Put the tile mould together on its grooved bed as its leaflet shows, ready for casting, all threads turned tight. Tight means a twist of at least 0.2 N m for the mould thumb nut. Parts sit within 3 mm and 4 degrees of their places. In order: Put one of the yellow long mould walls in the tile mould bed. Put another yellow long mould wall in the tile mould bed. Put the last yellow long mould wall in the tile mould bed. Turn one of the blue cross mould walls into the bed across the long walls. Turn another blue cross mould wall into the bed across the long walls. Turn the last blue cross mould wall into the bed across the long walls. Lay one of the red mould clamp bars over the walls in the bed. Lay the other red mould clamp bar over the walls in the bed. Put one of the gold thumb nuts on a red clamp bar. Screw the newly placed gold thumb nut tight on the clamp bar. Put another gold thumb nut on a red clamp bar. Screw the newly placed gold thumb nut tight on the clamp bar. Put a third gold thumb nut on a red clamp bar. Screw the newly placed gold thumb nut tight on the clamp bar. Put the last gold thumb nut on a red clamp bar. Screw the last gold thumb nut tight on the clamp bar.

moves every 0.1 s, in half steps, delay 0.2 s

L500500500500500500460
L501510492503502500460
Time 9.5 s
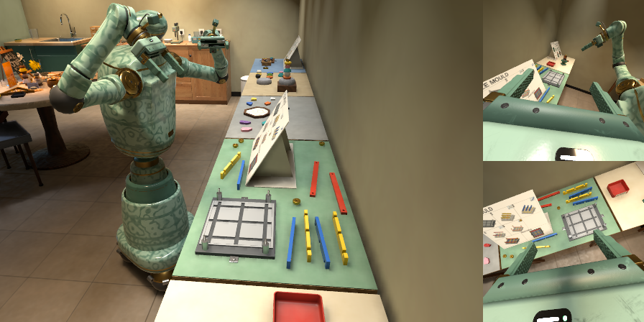C527 R449553504565574483477498403110e367565496 L468549632511507401401500489110e468601732

L505528481506504501460
L510550466510506500465
R498498501 L515572449516508500500
L516584440520510502500
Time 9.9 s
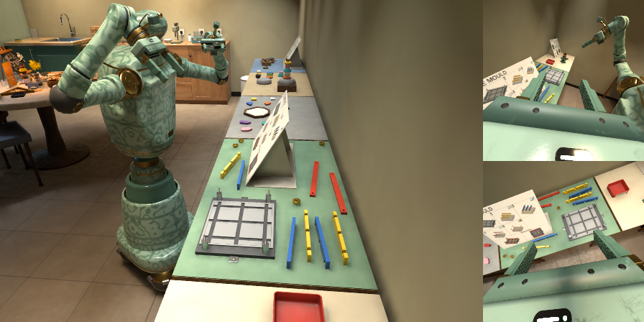C527 R449553504565574483477498403110e367565496 L469553629509510401400500491050e468602731

L517590439521510501500
L519592438523512499500
L519594438524512501500
L517594439526512500500
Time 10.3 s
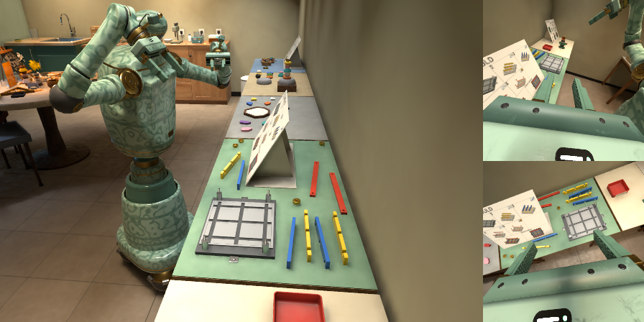C527 R449553505565574483477498403110e367565496 L473572616501524403400500499037e470606725

L517592439527512498500
L517592439526514497500
L519592441526514497500
L519592441526512497500
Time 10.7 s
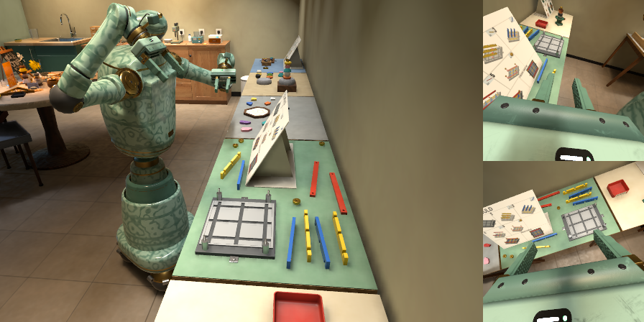C527 R449553505565574483477498403110e367565496 L477592602492542410400500509037e474607715

L520590439525512495500
L519590441525512495500
L520590442525512495500
L521590441523512494500
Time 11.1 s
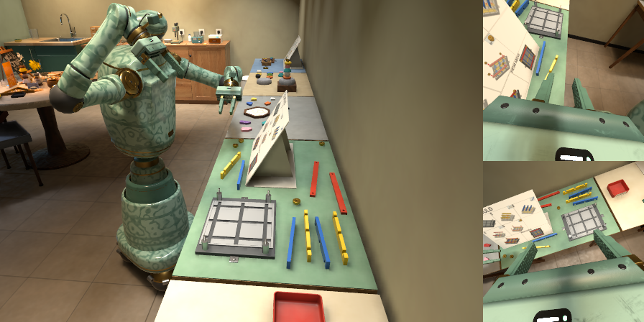C527 R449553505565574483477498403110e367565496 L481613589484558420402500520037e478607701

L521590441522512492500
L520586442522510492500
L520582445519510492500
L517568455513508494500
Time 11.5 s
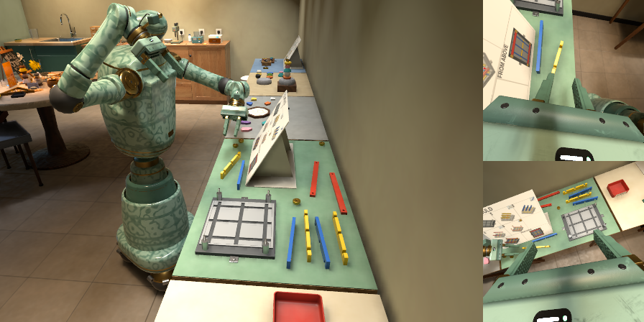C527 R449553505565574483477498403110e367565496 L486633576479572433404500529037e479605684

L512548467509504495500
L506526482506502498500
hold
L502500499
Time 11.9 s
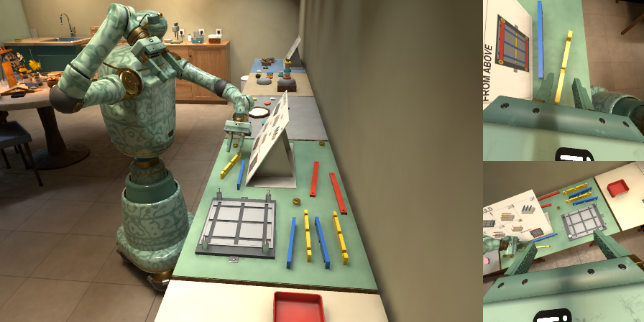C527 R449553504565574483477498403110e367565496 L489647567478578442406500535037e476604667

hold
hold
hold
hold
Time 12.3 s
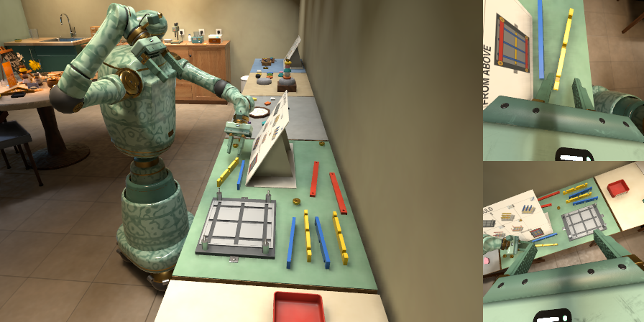C527 R449553504565574483477498403110e367565496 L489647566478579442406500535037e475603666

hold
L496496483498500494500e493506488
L492494462494500487495
L488494445493500479500
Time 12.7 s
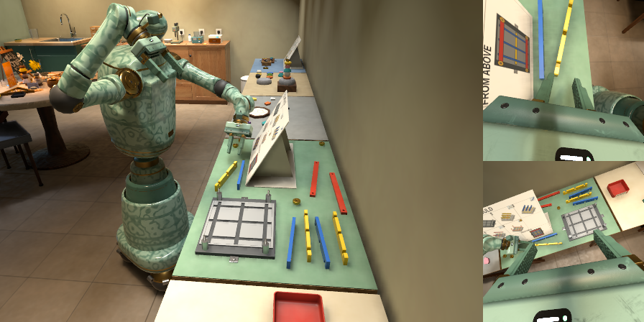C527 R449553505565574483477498403110e367565496 L489647566479579442406500535037e475603666

L488492438492500475500
L491492445493500479500
L494494461494500487500
L496496480496500493500
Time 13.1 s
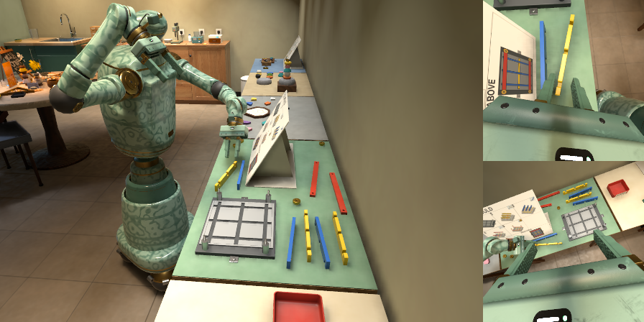C527 R449553504565574483477498403110e367565496 L487646554490578438408516535032e472603658

hold
L500498500499498498500
hold
hold
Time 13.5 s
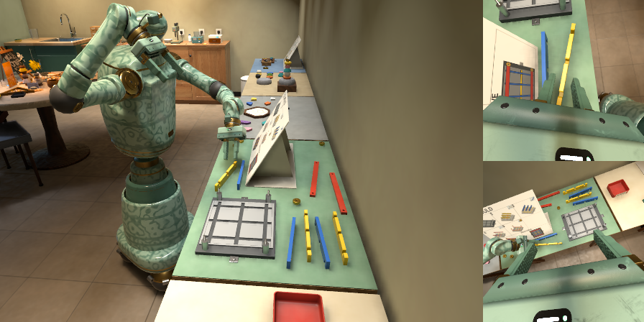C527 R449553504565574483477498403110e367565496 L486645550494577437408521534032e470603654

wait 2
L495500488498502494500
L492502475495502488500
L488510463493500482500
L489520458491500476500
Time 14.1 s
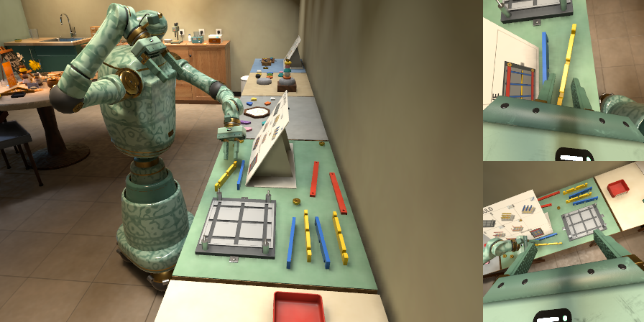C527 R449553505565574483477498403110e367565496 L486645549496577436409523534032e470603654

L488528460492500481500
L488536466495500491500
L490532475
L492524484
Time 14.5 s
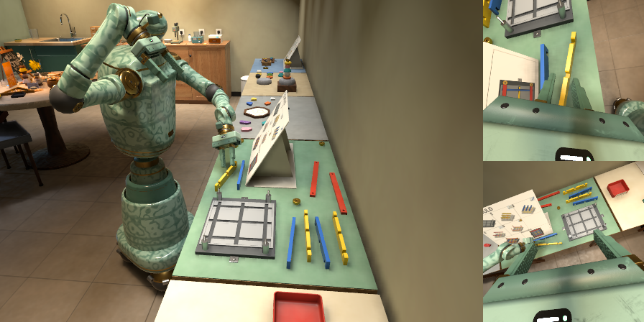C527 R449553504565574483477498403110e367565496 L484650540506573432413537533032e465605648

L495512491
hold
hold
L500498500500500500469
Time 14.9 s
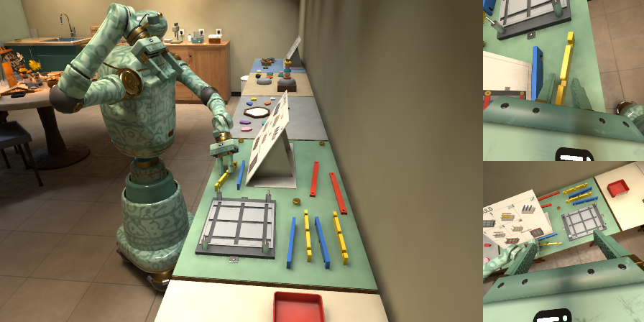C527 R449553504565574483477498403110e367565496 L482655536507572431414539532032e460607643

L500500500
hold
hold
hold
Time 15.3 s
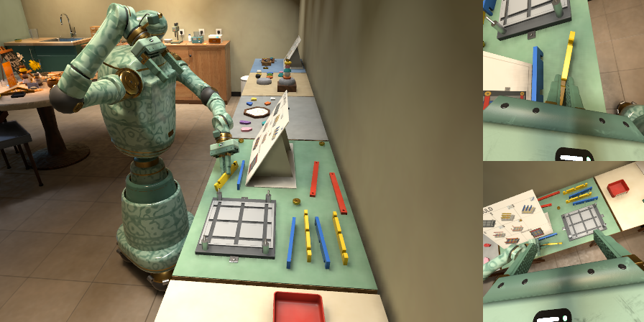C527 R449553504565574483477498403110e367565496 L482655536507572431414539532010e460607643

hold
L497484505
L490468513
L478462536501498502500
L466464559502498506500
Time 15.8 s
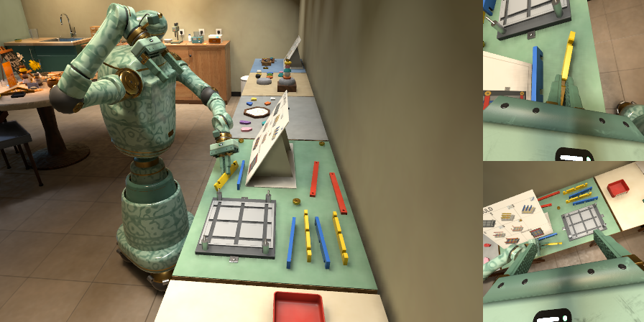C527 R449553504565574483477498403110e367565496 L482654536507573431414538532010e461607644

L457468574503496513500e540510574
L452474581506494516500
L449480583507494518500
L448482584507494521500
